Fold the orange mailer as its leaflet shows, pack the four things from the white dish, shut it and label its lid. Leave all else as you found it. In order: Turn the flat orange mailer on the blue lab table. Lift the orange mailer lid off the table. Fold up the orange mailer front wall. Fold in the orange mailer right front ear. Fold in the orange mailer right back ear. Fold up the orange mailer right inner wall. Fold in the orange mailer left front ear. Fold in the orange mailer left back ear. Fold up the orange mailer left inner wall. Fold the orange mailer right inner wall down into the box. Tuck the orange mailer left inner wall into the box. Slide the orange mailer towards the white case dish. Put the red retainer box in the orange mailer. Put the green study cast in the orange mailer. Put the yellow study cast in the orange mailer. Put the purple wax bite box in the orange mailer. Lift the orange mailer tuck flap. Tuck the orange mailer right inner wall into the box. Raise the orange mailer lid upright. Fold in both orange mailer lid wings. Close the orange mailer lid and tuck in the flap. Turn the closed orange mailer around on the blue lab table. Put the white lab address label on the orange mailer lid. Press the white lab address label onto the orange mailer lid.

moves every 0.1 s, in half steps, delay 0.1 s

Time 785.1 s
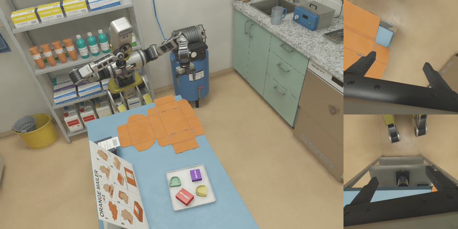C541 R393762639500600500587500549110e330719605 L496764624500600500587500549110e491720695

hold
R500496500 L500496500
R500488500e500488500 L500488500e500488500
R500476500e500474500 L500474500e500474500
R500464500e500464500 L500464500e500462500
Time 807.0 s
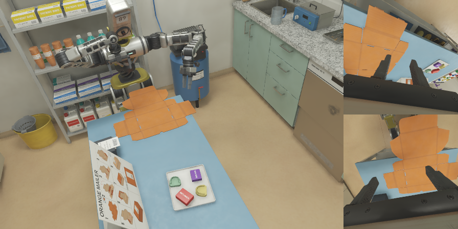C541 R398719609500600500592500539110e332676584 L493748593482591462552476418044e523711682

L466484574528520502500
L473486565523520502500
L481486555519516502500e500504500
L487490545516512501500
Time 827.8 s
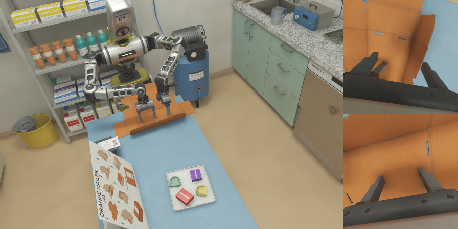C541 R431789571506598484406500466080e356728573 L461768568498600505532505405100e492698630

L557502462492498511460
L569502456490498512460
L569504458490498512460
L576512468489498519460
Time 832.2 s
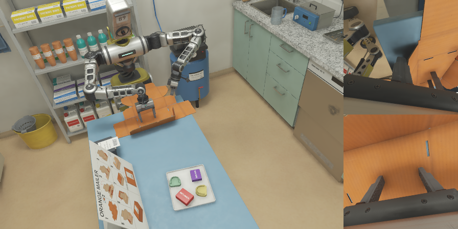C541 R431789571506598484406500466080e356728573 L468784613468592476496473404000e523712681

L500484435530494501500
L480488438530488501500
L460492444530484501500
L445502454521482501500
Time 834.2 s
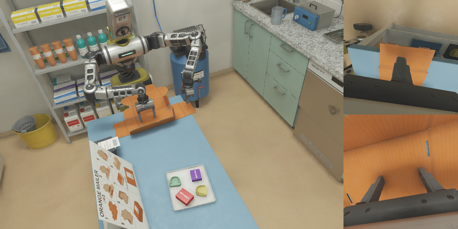C541 R431789571506598484406500466080e356728573 L498784596493600498526500404000e519707663

L527506500
hold
hold
hold
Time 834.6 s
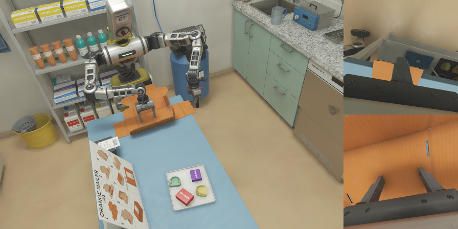C541 R431789571506598484406500466080e356728573 L507785597500600500533500406000e519707664

hold
L498502496
hold
L499502498
hold
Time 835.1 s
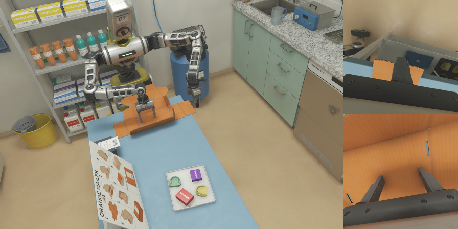C541 R431789571506598484406500466080e356728573 L506785597500600500533500406000e519707664

L501502497500498500500
L501502497
L498508496
R499524498 L495520496
R500524500 L493528495
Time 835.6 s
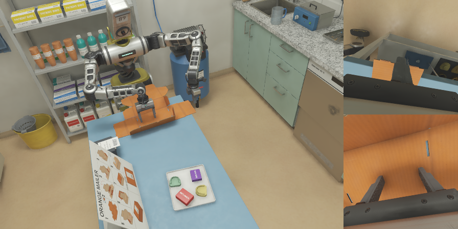C541 R431789571506598484406500466080e356728573 L506786597500600500534500406000e519707663

L492528493
L488520495
L485510492
L487504491
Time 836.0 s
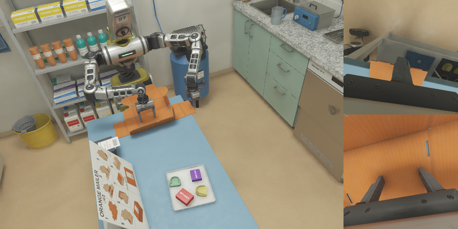C541 R431789571506598484406500466080e356728573 L504791596500600500534500406000e518709661

L489502492
hold
L490500494499502503500
hold
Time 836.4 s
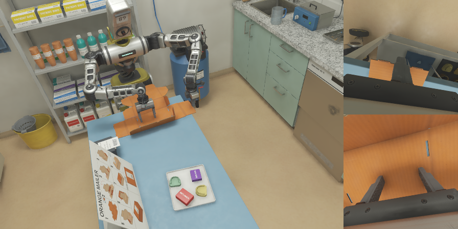C541 R431789571506598483406500466080e356728573 L504791596501600501534500406000e518709661

hold
L490498494
L489496492
L489492492
L489490492
L489488492
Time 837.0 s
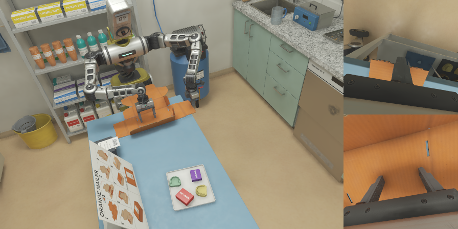C541 R431789571506598483406500466080e356728573 L504791596501600501534500406000e518708661

L487486493
L487484493
L485482492
L482478491
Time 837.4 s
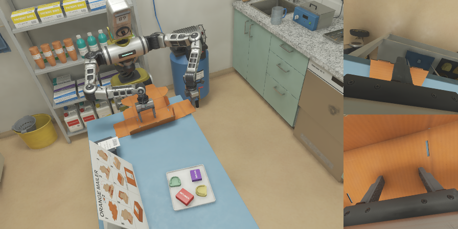C541 R431789571506598483406500466080e356728573 L503787596501600501534500406000e518707661

L479476490
L477476489
L474478489
L471480488
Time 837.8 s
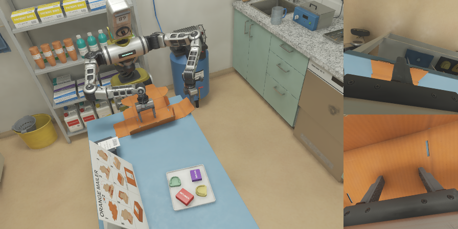C541 R431789571506598483406500466080e356728573 L501782595501600501534500406000e517705661

L473486487
L493504495
L515524503
L523534506496500513500
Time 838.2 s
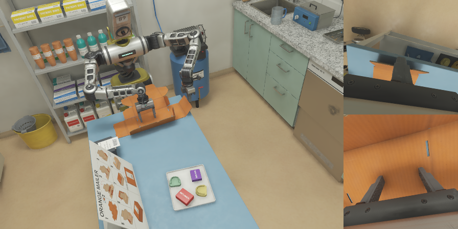C541 R431789571506598483406500466080e356728573 L499780594501600500534500406000e517705661

R498524501 L518532504491500522500
L516530505491500527500
L515528503490500525500
L512518501495500516500
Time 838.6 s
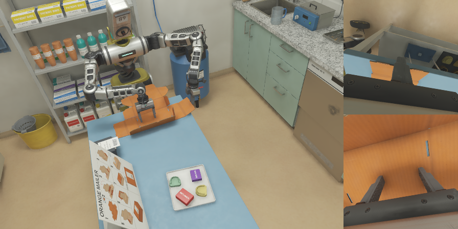C541 R431789571506598483406500466080e356728573 L503787596485599495534500406000e520711667

L506508499498500505500
hold
hold
hold
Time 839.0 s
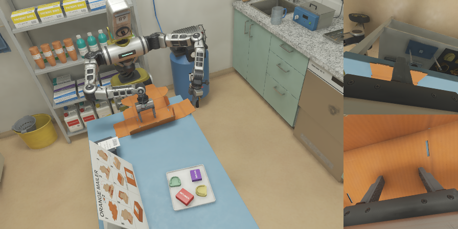C541 R431789571506598483406500466080e356728573 L504788596480598493534500406000e520712668

hold
L494508496498500505500
L487512493496500511500
L485508492496500513500
L481498489495500516500
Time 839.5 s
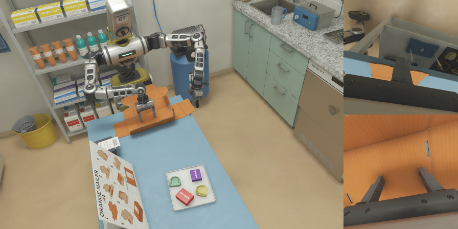C541 R431789571506598483406500466080e356728573 L503789596477597492534500406000e521713668

L471480488493500522500
L461464484491502527500
L456458484494502519500e500492500
L461460486e498478496
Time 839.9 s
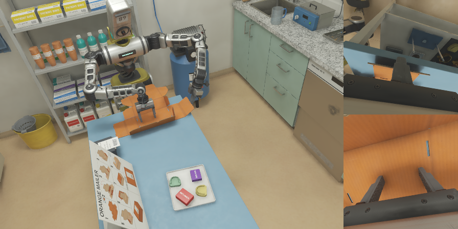C541 R431789571506598483406500466080e356728573 L497784594461591486533500406000e521713670

L460458482501500497500e495476487
L455458482504500494500e493478477
L452456480505500488500e489474470
L448456477504500487500e485464467
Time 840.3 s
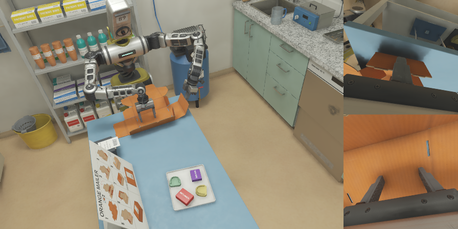C541 R431789571506598483406500466080e356728573 L490775591463592487534500406000e520709668

L446460478506500486500
L446464478506500486500
L444472479507500483500
L444480477507500483500
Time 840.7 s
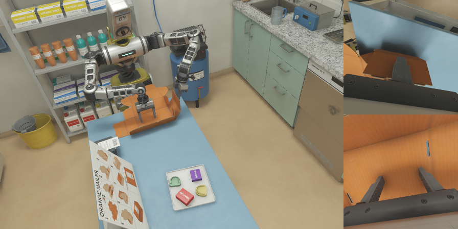C541 R431789571506598483406500466080e356728573 L477766586475596491534500406000e515700656

L438490475507502483500
L441496476506500486500
L462500483503500492500
L495502496
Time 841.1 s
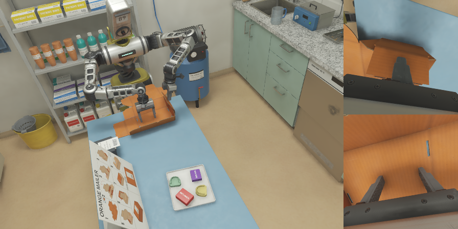C541 R431789571506598483406500466080e356728573 L464763582487599496533500406000e507696646

L539504511498500505500
L577508524496500511500
L594510531496500511500
L595510532499500507500
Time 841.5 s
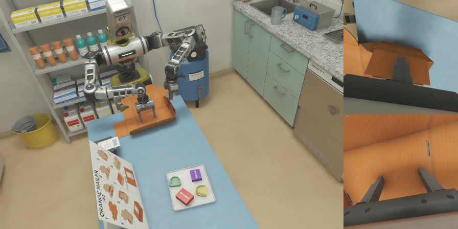C541 R431789571506598483406500466080e356728573 L472763585484598494533500406000e512698652

L590506531
L582496528
L558466518504500487500e503478523
L533442508508500476500
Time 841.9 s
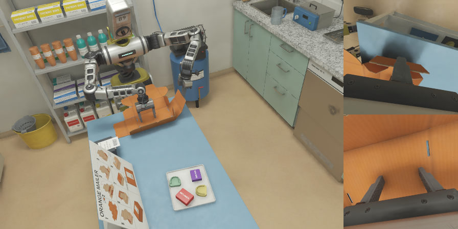C541 R431789571506598483406500466080e356728573 L491764592480598494533501406000e518701665

L512456501506500481500
L504486498
L502502499502500499500
L501502497
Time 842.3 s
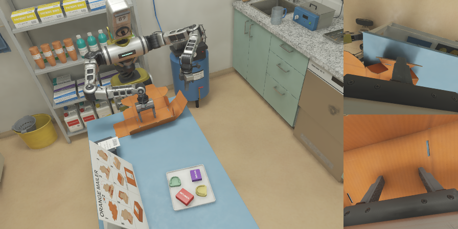C541 R431789571506598483406500466080e356728573 L495756593492600497533500406000e517696665

R497518499503504501460 L495502496499504498540
R494490496511512504460e499488498 L476502488493522495540
R489458492519520506460 L451500478487542488540
R486428487522524504461 L436498476484552486540
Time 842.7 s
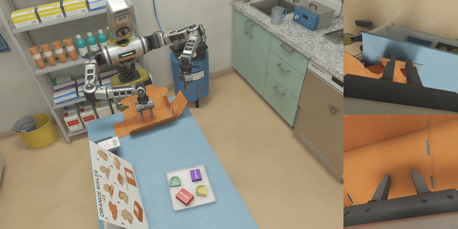C541 R430789571504599486405500470040e356727573 L493756592493600495527497404039e516696664

R481426485522528504500 L435498477485554488531
R476440470513536503500 L435502477490554494500
R469454457503546501500 L435506477496556497500
R465464453500552500500 L434506475498556501500
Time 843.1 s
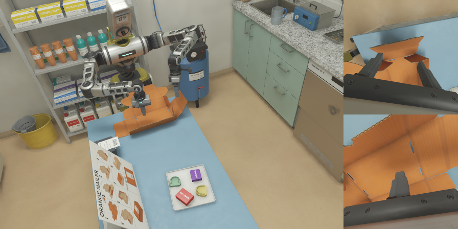C541 R426773565500600500400500495000e353720571 L478756586498599487482487403080e513694656

R464466451500552500500 L436506476501556502500
R469472448502552499500 L440512479502556499500
R477480446504554498500 L445522481503556496500e470502455
R484490443505554497500 L453534483504556495500e470510455
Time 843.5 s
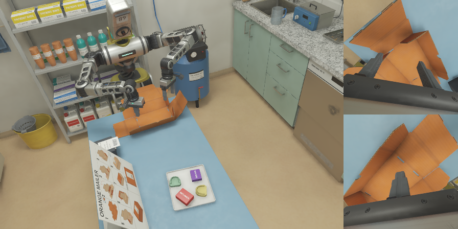C541 R419766554501600501406501534000e348718571 L464758582493599490443488419080e507695646

R492496441506554495500 L460542487507556492500
R496500439506556495500e507496501 L464548487506556490500
R494504440508556494500e511494499 L464550487506554490500
R489508443510552488500e500508500 L468556489505544493500
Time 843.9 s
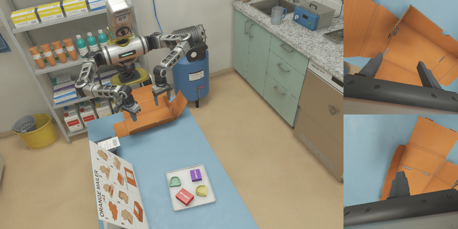C541 R417765541505600505428500570000e349717571 L455767579496600497414495449080e499700635

R482516446512550483500e484516499 L473562491504532494500
R474526453513548478500e463526503 L480570492501516497500
R473534460513542473500e456534502 L487580496502504499500
R484542477508526480500 L491576496
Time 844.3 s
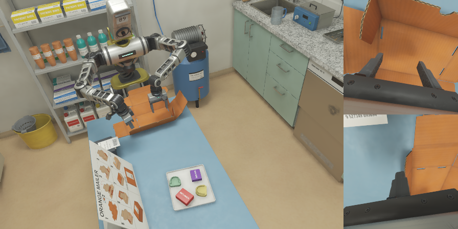C541 R412769531522597510459500591000e343722571 L450781577500600500406500467080e494707629

R497548495504510491500 L496570500
R505530502 L500540500
hold
hold
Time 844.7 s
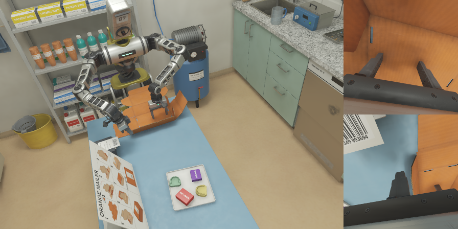C541 R411776529530595510466500594000e342726572 L449790576500600500406500467080e493711628

R501504497
hold
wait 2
R502504495
hold
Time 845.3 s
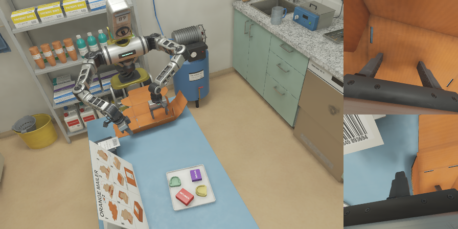C541 R411777529529595510466500594000e342726572 L449790576500600500406500467080e493711628

hold
hold
R507528510
R512550523
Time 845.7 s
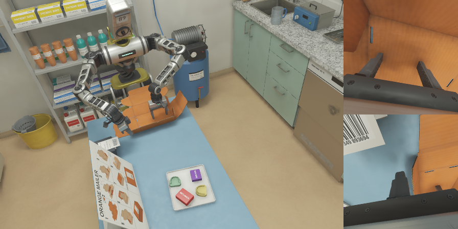C541 R412777529530595510466500594000e342726572 L449790576500600500406500467080e493711628

R504538534
R494508541
R490498552
R492500560501500502500
